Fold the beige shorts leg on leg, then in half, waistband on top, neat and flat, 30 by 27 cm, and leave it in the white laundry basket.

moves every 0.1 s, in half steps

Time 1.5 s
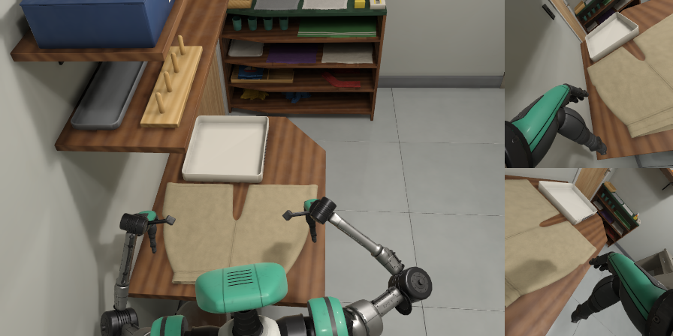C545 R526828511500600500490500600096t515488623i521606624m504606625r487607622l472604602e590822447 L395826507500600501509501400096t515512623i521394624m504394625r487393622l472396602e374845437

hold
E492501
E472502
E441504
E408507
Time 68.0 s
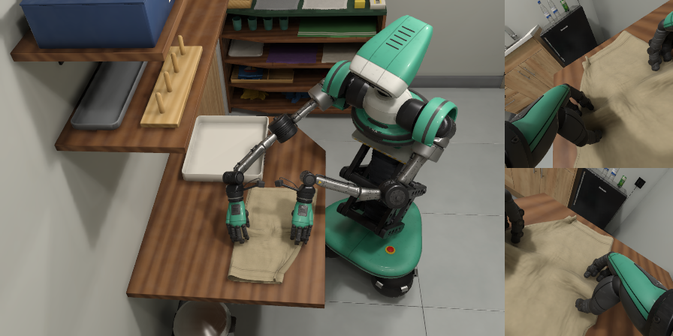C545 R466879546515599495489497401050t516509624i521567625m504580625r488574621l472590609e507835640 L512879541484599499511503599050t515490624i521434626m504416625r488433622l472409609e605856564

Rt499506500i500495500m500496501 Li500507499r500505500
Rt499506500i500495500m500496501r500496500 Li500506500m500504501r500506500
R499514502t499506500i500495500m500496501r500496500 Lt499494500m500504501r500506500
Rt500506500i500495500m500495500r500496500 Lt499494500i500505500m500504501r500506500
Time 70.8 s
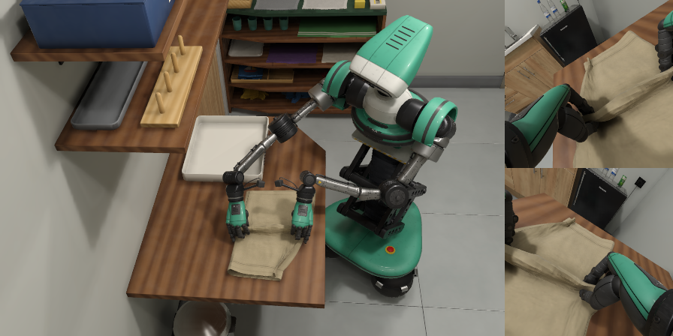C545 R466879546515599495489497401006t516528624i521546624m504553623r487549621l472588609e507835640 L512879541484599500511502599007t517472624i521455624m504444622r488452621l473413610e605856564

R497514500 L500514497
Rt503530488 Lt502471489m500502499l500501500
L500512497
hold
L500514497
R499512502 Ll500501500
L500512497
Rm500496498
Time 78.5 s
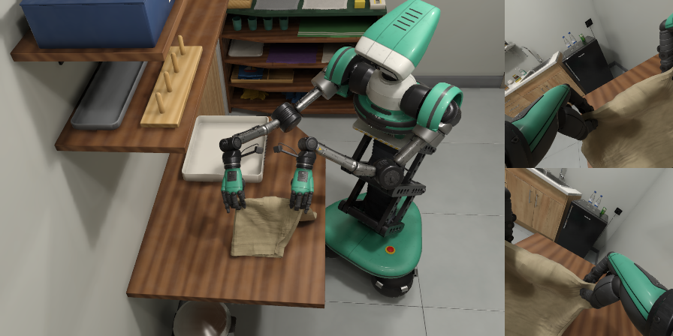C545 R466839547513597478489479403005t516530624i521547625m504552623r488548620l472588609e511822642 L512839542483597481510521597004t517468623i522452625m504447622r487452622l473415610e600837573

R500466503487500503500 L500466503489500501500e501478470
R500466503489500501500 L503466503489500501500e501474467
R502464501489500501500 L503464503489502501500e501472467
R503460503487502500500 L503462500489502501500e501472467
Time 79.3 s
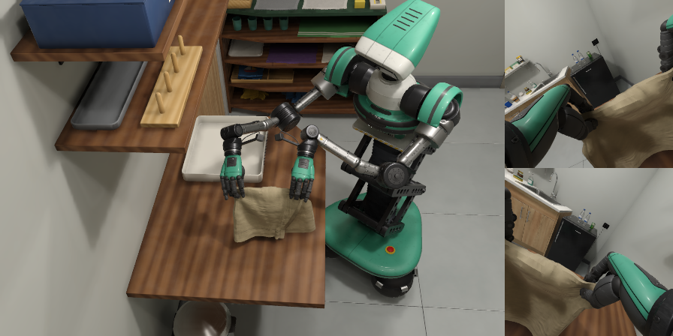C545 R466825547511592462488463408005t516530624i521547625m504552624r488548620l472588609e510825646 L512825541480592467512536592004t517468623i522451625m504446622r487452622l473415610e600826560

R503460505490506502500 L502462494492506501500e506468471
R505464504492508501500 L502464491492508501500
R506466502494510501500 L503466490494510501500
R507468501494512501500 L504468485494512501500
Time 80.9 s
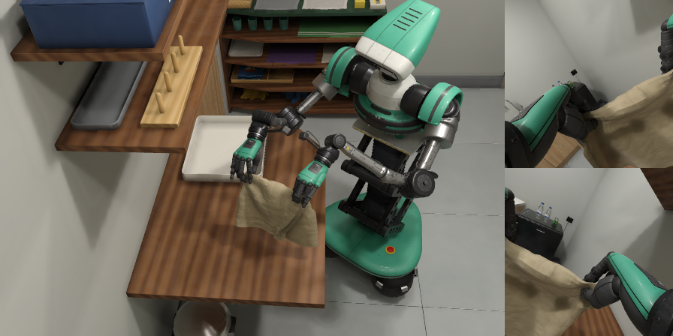C545 R475806546488587453452453426005t515531624i521548625m504552624r488548620l472588609e514832647 L514806521462587469548547574004t517468623i522451625m504446622r487452622l473415610e617821543

R515494494499514502500 L502496473500514500500
R514496493500514500500 L502496476500514500500
R514496493500512500500 L501496477500512500500
R514496493500512500500 L502496478500512500500
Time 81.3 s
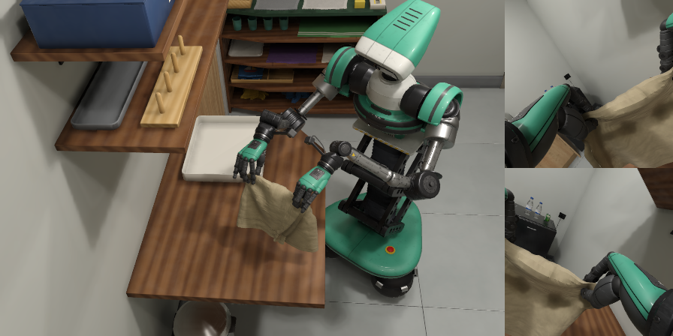C545 R477806545484587454445453431004t514531624i521548625m504553624r488548620l472588609e515832645 L514806516460587473555547569004t517468623i522451625m504446622r487452622l473415610e620821541

R512496495500510500500 L501496480499510502500
R509498495502510501500 L501498483500508500500
R508496496 L500498487502506501500
R504496498500504500500
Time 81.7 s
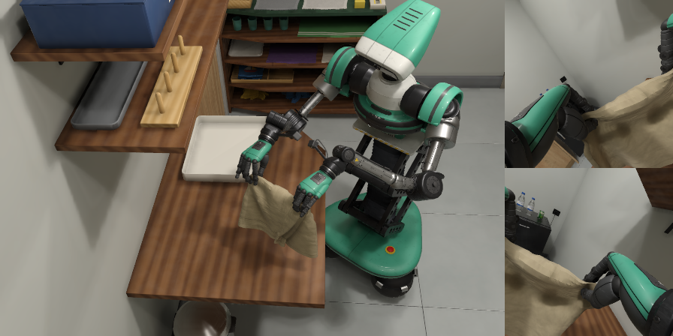C545 R479806544480587455441453434004t514531624i521548625m504553624r488548620l472588609e517832643 L514806512458587476559547566004t517468623i522451625m504446622r487452622l473415610e622821540

hold
hold
hold
hold
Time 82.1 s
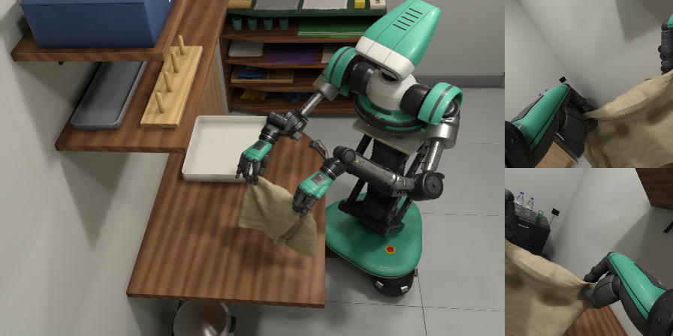C545 R479805543480587455440453435004t514531624i521548625m504553624r488548620l472588609e517832643 L514806512457587476559547566004t517468623i522451625m504446622r487452622l473415610e622821540

B500500497
B501500489
B501500478
B502499467
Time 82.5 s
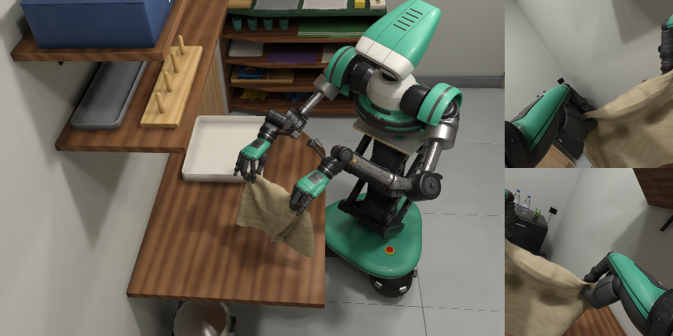C545 R478805546479587456439453436004t514531624i521548625m504553624r488548620l472588609e516832645 L512805514457587477560547565004t517468623i522451625m504446622r487452622l473415610e619821540

L499498502 B502499457
B503498448
B503498440
B504498432
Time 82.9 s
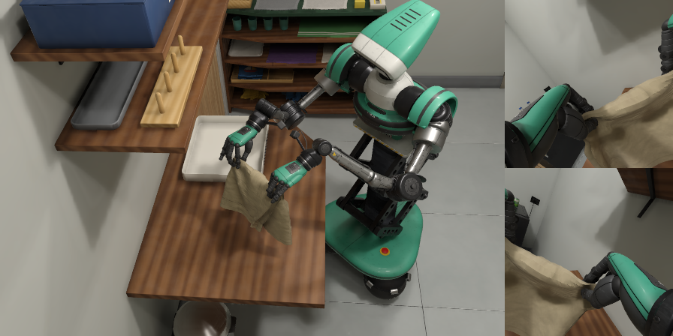C545 R462805568473587459430453446004t514531624i521548625m504553624r488548620l472588609e516832659 L491806531454587484569547555004t517468623i522451625m504446622r487452622l473415610e603821541

B504498425
B504498420
B504497417
B505497415
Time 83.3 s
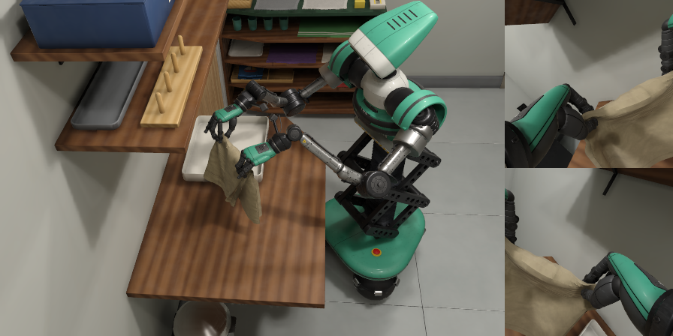C545 R446806603465587466420453462004t513531623i521547625m504553624r488548620l472588609e519832681 L467806561452587494579547539004t517468623i522451625m504446622r487452622l473415610e577821546

B505497414
B505497414
B504497415
B504498419
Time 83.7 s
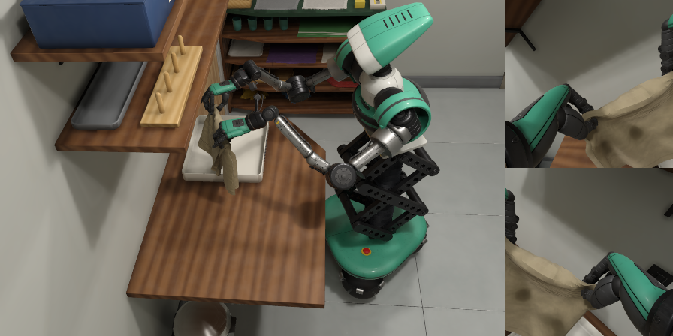C545 R438806646458587475413453482004t513531623i521547625m504553624r488548620l472588609e527832704 L448806600452587506586547519004t517468623i522451625m504446622r487452622l473415610e552821559

B504498424
B504498430
B503498437
B503498445
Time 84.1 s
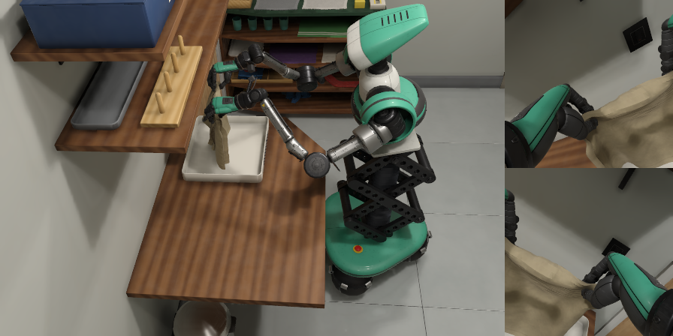C545 R440806681454587484412453500004t512531623i521547625m504553624r488548620l472588609e538832721 L440806635454587516588547501004t517468623i522451625m504446622r487452622l473415610e533821574

B503499454
B502499464
Rt506528489 B501499475
B501499486
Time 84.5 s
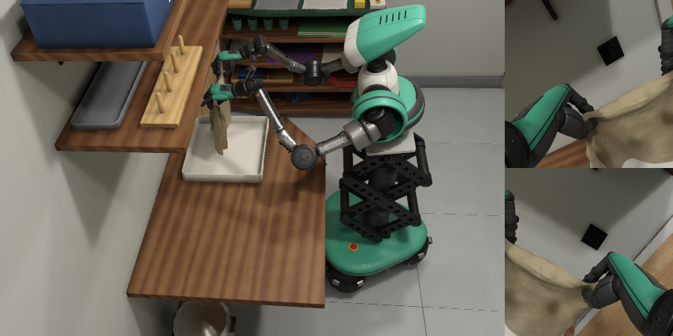C545 R443806700452587489412453510004t512531623i521547625m504553624r488548620l472588609e546832729 L438806654456587520588547491004t517468623i522451625m504446623r487452622l473415610e525821583

hold
hold
hold
R502498499
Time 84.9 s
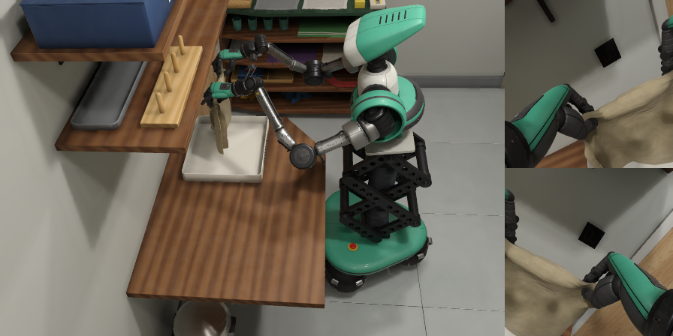C545 R444805702452587490412453511004t512531623i521547625m504553624r488548620l472588609e546832729 L438806655456587521588547490004t517468623i522451625m504446622r487452622l473415610e524821584

hold
hold
hold
hold
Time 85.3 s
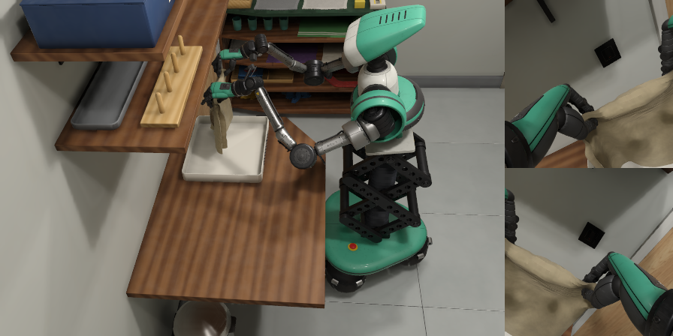C545 R444806702452587490412453511004t512531623i521547625m504553624r488548620l472588609e546832729 L438806655456587521588547490004t517468623i522451625m504446622r487452622l473415610e524821584

hold
hold
hold
hold
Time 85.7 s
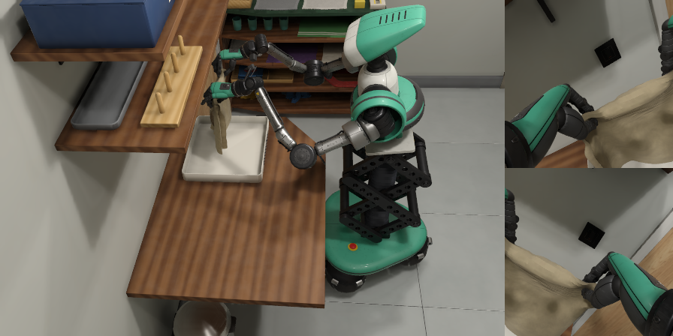C545 R444806702452587490412453511004t512531623i521547625m504553624r488548620l472588609e546832729 L438806655456587521588547490004t517468623i522451625m504446622r487452622l473415610e524821584

hold
hold
hold
hold
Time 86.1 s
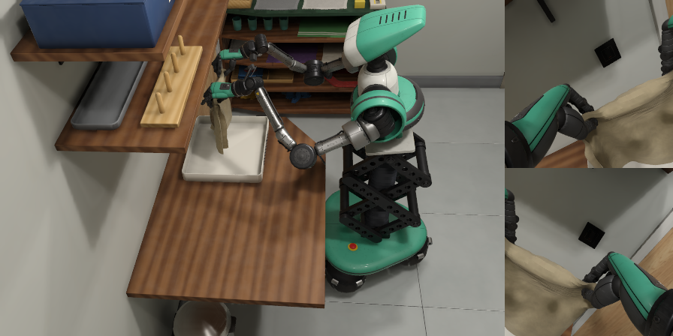C545 R444806702452587490412453511004t512531623i521547625m504553624r488548620l472588609e546832729 L438806655456587521588547490004t517468623i522451625m504446622r487452622l473415610e524821584

hold
hold
hold
hold
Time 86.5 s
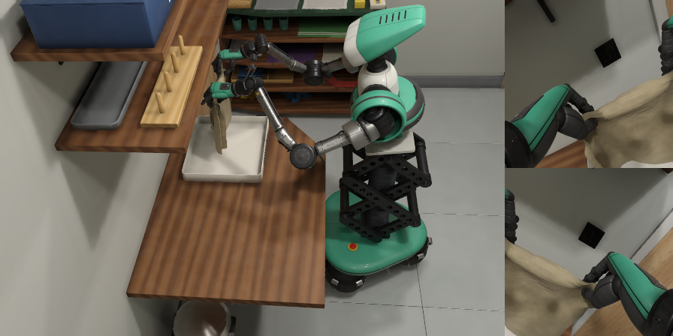C545 R444806702452587490412453511004t512531623i521547625m504553624r488548620l472588609e546832729 L438806655456587521588547490004t517468623i522451625m504446622r487452622l473415610e524821584

hold
hold
hold
hold
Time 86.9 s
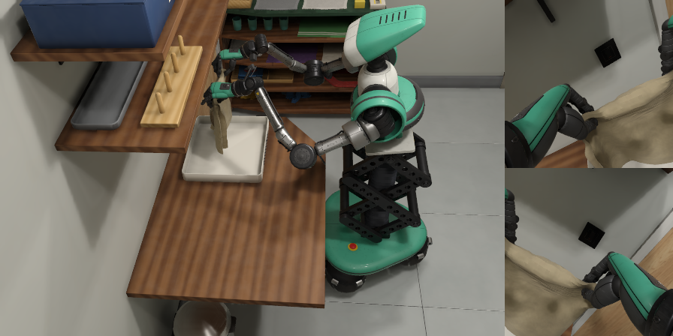C545 R444806702452587490412453511004t512531623i521547625m504553624r488548620l472588609e546832729 L438806655456587521588547490004t517468623i522451625m504446622r487452622l473415610e524821584

hold
hold
hold
R494498500 L494498500
R487498497 L487498497498502501500
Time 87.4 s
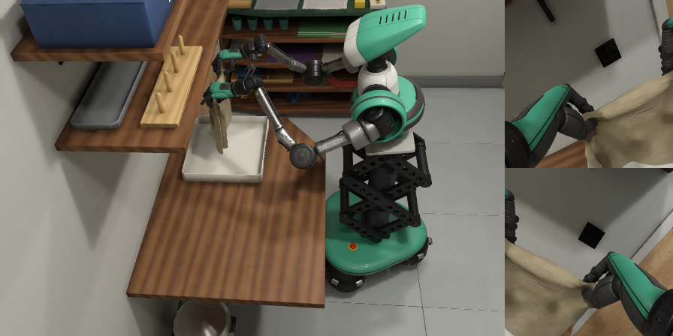C545 R443805702452587490412453511004t512531623i521547625m504553624r488548620l472588609e546832729 L437806655456587521588547490004t517468623i522451625m504446622r487452622l473415610e524821584

R481498497 L481498497
R478498495 L478498495498502501500
R474500496 L476498496498502501500
R474500496 L474500495496502501500
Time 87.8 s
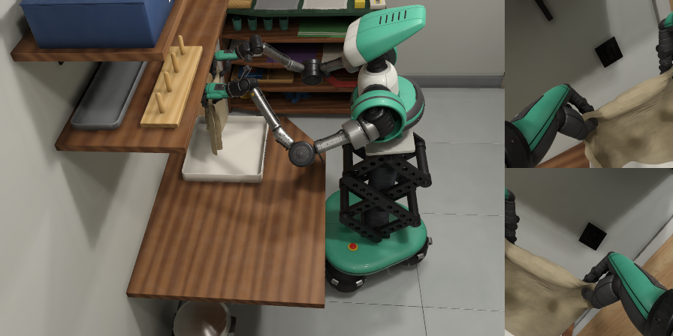C545 R438806701452587490412453511004t512531623i521547625m504553624r488548620l472588609e544830727 L433806654456588520588547488004t517468623i522451625m504446622r487452622l473415610e523819585

R472500495500498500500 L470500496496502501500
R469500494e487476499 L469500494496502501500
R467498494e487470507 L467500494496502501500
R467500494e487470506 L467500494496502501500
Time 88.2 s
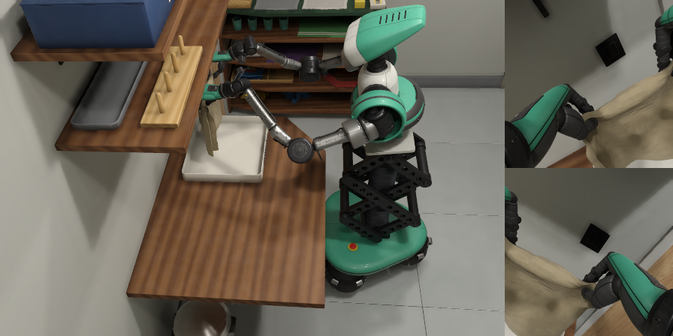C545 R432806700453587489412453510004t512531623i521547625m504553624r488548620l472588609e541825727 L427806653456588518587547486004t517468623i522451625m504446622r487452622l473415610e522816587

R467500492e486472502 L467500492496502501500
R466500490e485470500 L466500490496502501500
R467500492e486470495 L466502490496502501500
R467500492e488468495 L467500492497504503500
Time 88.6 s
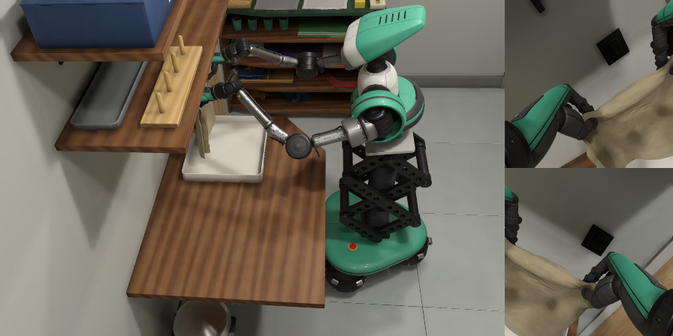C545 R424807698453587489412454510004t512531623i521547625m504553624r488548620l472588609e538819726 L419807652456588517587546483004t517468623i522451625m504446623r487452622l473415610e521813590

R466504490e488466493 L466502490
R466506488502500501500 L466504488496502501500
R465508486 L465510486496502501500
R465512484 L465514484496504501500
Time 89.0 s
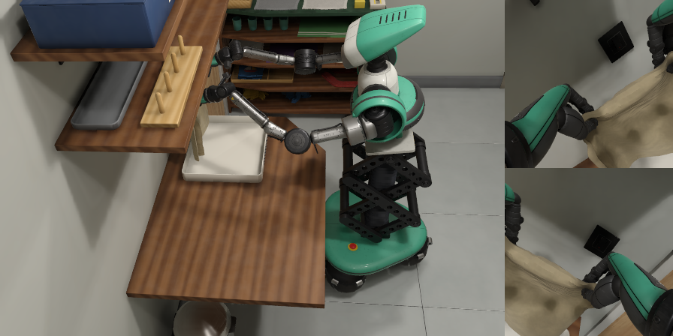C545 R418808696452587490412453510004t512531623i521547625m504553624r488548620l472588609e536813723 L412808650456588516586546481004t517468623i522451625m504446622r487452622l473415610e520810592

R467516486 L467516486
R472518489 L472516489499502502500
R482518494 L482518494
R491520498 L491520498
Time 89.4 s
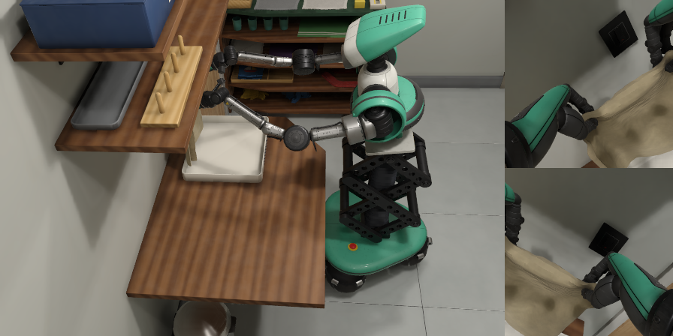C545 R411812694452587490412453510004t512531623i521547625m504553624r488548620l472588609e534809718 L406812647455588515586547479004t517468623i522451625m504446622r487452622l473415610e519808595

R498522501500500500500 L498522499498500501500
R500524500 L500522500
R500522500 L500524500
R500522500 L500524500
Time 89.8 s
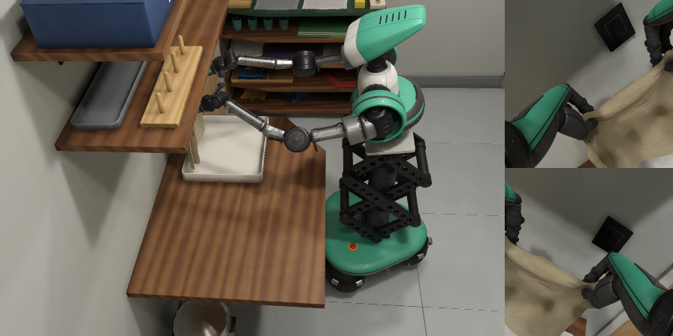C545 R411817694452587490412453510004t512531623i521547625m504553624r488548620l472588609e534811717 L406818647455588515586547478004t517468623i522451625m504446622r487452622l473415610e520810595

R502522499 L501522498
R502520499 L502516499
L502510499
hold
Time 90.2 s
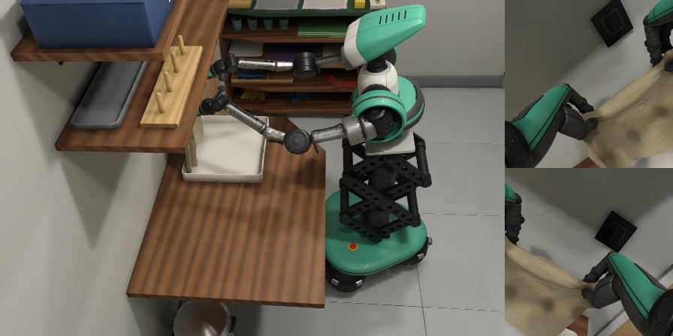C545 R411821694452587490412453510004t512531623i521547625m504553624r488548620l472588609e535813717 L406821647455588515586547478004t517468623i522451625m504446622r487452622l473415610e520812595

R502498499
hold
hold
hold
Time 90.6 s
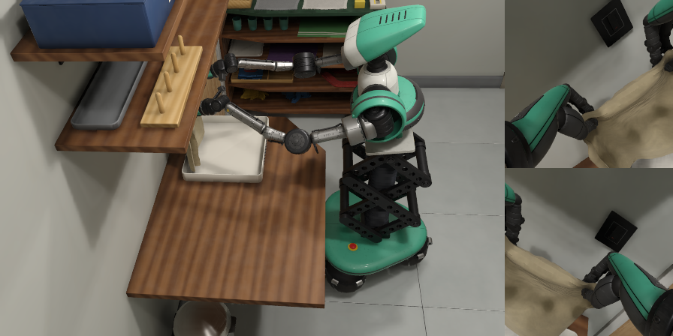C545 R411821694452587490412453510004t512531623i521547625m504553624r488548620l472588609e535813717 L406821647455588515586547478004t517468623i522451625m504446622r487452622l473415610e520812595

hold
hold
hold
hold
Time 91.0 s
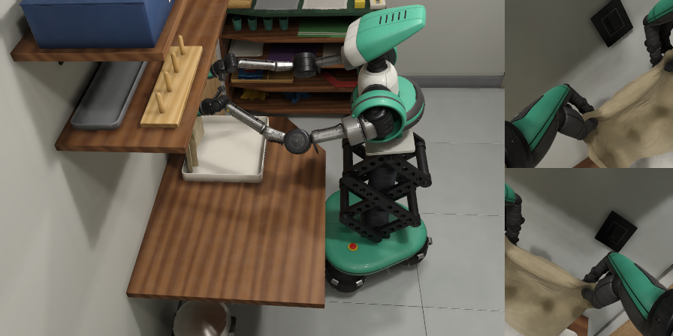C545 R411821694452587490412453510004t512531623i521547625m504553624r488548620l472588609e535813717 L406821647455588515586547478004t517468623i522451625m504446622r487452622l473415610e520812595

hold
hold
hold
hold
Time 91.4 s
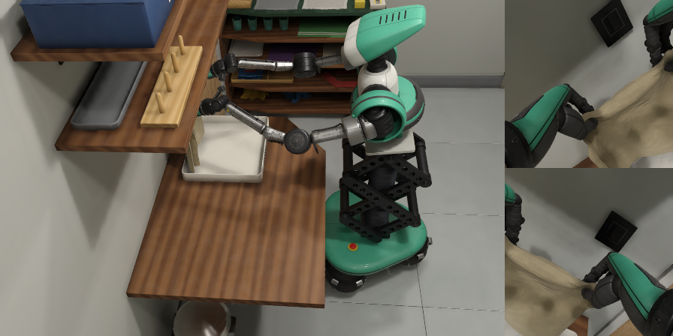C545 R411821694452587490412453510004t512531623i521547625m504553624r488548620l472588609e535813717 L406821647455588515586547478004t517468623i522451625m504446622r487452622l473415610e520812595

hold
hold
hold
hold
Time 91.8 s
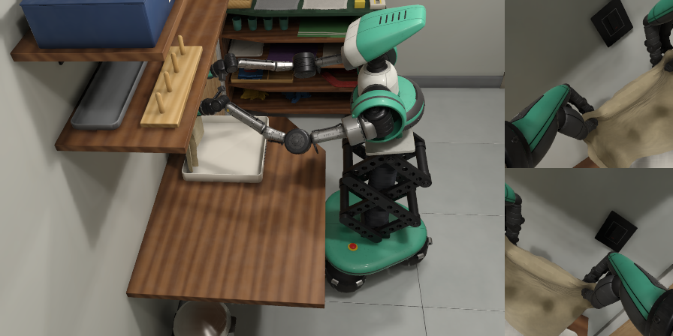C545 R411821694452587490412453510004t512531623i521547625m504553624r488548620l472588609e535813717 L406821647455588515586547478004t517468623i522451625m504446622r487452622l473415610e520812595

hold
hold
hold
hold
hold
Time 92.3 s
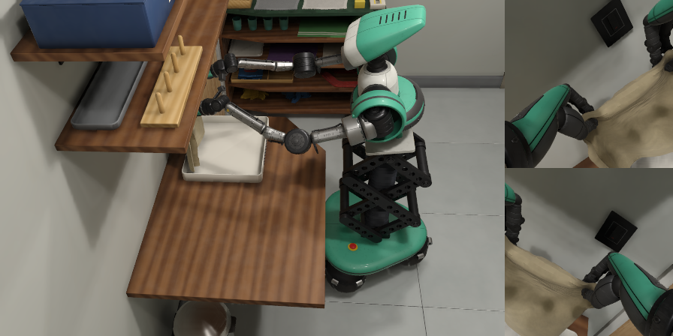C545 R411821694452587490412453510004t512531623i521547625m504553624r488548620l472588609e535813717 L406821647455588515586547478004t517468623i522451625m504446622r487452622l473415610e520812595

R496498499500502500500 L487498499500504500500
R489500499500506500500 L475500498500508500500
R484502496501510502500 L467500499500510500500
R485504498501510502500 L469504500500510500500
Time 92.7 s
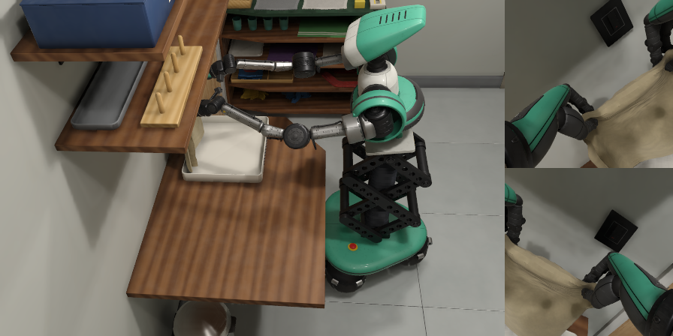C545 R409821694452587491413453513004t512531623i521547625m504553624r488548620l472588609e534811715 L402822647456588517585547475004t517468623i522451625m504446622r487452622l473415610e519807599

R487506499500508500500 L475504500500508500500
R492506502 L486506502
R498508501 L496506501
R502508501 L502508499
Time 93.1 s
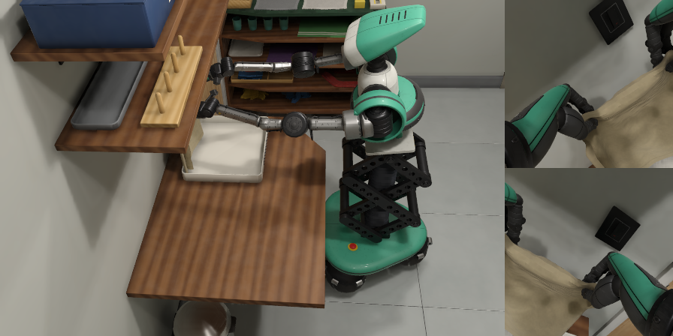C545 R407823694452587493413453516004t512531623i521547625m504553624r488548620l472588609e533809712 L398823648457588518584547472004t517468623i522451625m504446622r487452622l473415610e519800606

R508508500 L508508498
R516508500 L515506500
R523506502 L525506500
R528504503500498500500 L532506502
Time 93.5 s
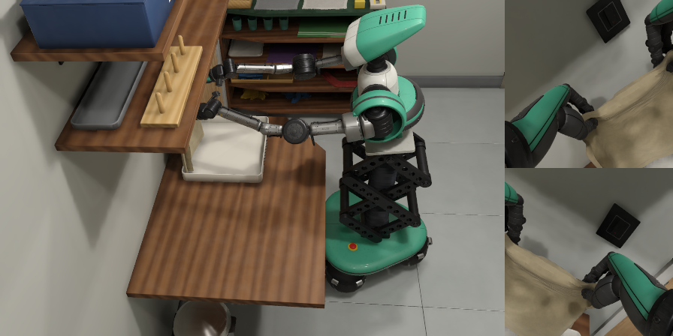C545 R409825694452587493413453516004t512531623i521547625m504553624r488548620l472588609e534814715 L400825648457588518584547472004t517468623i522451625m504446622r487452622l473415610e519807601

R532506502 L537508500500498500500
R534508503500498500500 L539508500
R534510503500498500500 L539510500500498500500e512536458
R534510503500496500500 L537510500500498500500
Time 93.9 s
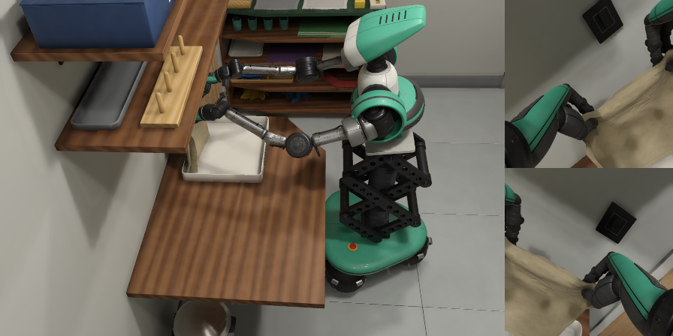C545 R416827694451587492413453515004t512531623i521547625m504553624r487548620l472588609e538821720 L408827648456588517584547473004t517468623i522451625m504446622r487452622l473415610e521816592

R533512501e518526530 L537512500500498500500
R533512500 L537512499502498499500
R533514500500498500500 L537514499502498499500
R533518500 L536516497500498500500
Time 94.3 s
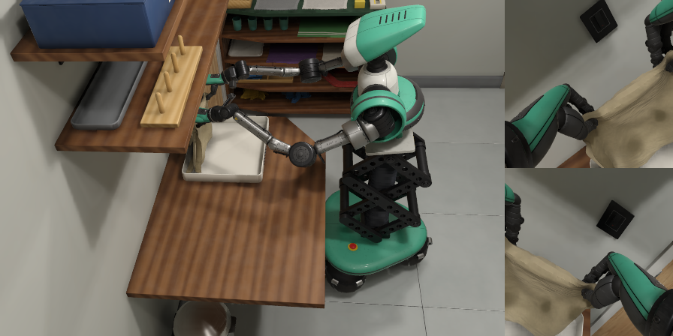C545 R421829694451587492413453514004t512531623i521547625m504553624r487548620l472588609e542827726 L414829648456588517584547475004t517468623i522451625m504446622r487452622l473415610e524822586

R529520501500496500500 L535520499499498498500
R527522501 L532522498499498498500
R527522499 L531524498500498500500
R527522499499498498500 L530522496500498500500
